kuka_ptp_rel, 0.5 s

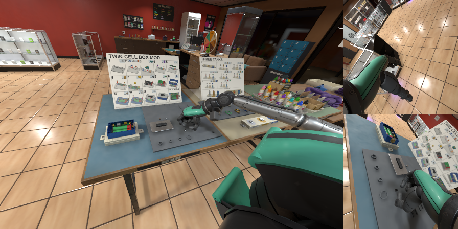R joints 101 116 -98 127 97 -48 -18, 375 -400 26, 5 2 -100, 91 41 6, 8, tips 17 30 106, 18 61 108, 6 43 74, -10 40 66, -22 39 59. L joints 110 67 -60 106 69 -112 57, 477 359 298, 0 0 -100, -85 -53 0, 96, tips 15 12 123, 21 -106 124, 4 -106 125, -13 -107 122, -28 -104 102. Torso joints 227. Base. Head -40 30. Camera 133 -59 393, 58 -56 -59, -64 -76 9

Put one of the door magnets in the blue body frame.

R: PTP_REL {A1 -0.72, A2 -0.75, A3 -0.88, A4 0.04, A5 -1.12, A6 1.35, A7 0.61}
R: GRIP(6.6)
R: SET_thumb({thumb_x 0.0, thumb_y 2.1, thumb_z 0.4})
L: PTP_REL {A1 0.00, A2 -0.06, A3 -0.02, A4 -0.04, A5 -0.03, A6 0.00, A7 0.01}
